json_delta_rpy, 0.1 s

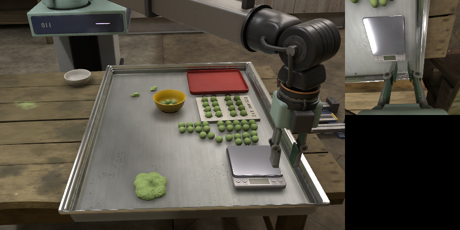R 880 571 77, 0 0 -100, 5 100 0, 26. Camera 1375 340 494, -85 3 -53, 4 100 -2

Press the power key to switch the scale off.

{"arm": {"position": {"x": -6.7, "y": -4.0, "z": 13.1}, "grip": 0.56}}
